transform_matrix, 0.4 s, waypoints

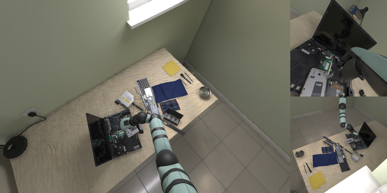R 422 17 875, 8 6 -100, 38 92 9, 0, tips 16 38 124, 21 53 126, 5 49 124, -12 43 55, -28 40 51. Base. Camera 246 -34 1777, 31 -22 -93, -59 -81 0
matrix: -0.920 0.385 0.077 0.422 0.390 0.919 0.062 0.017 -0.047 0.087 -0.995 0.875; gripper: 0.000; thumb: 0.016 0.038 0.124; index: 0.021 0.053 0.126; middle: 0.005 0.049 0.124; ring: -0.012 0.043 0.055; little: -0.028 0.040 0.051
base: 0.000 0.000 0.000

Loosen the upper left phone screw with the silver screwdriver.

matrix: -0.991 -0.092 0.095 0.414 -0.090 0.996 0.025 0.020 -0.097 0.016 -0.995 0.873; thumb: 0.017 0.055 0.118; index: 0.020 0.041 0.121; middle: 0.005 0.047 0.122; ring: -0.012 0.042 0.056; little: -0.027 0.040 0.051
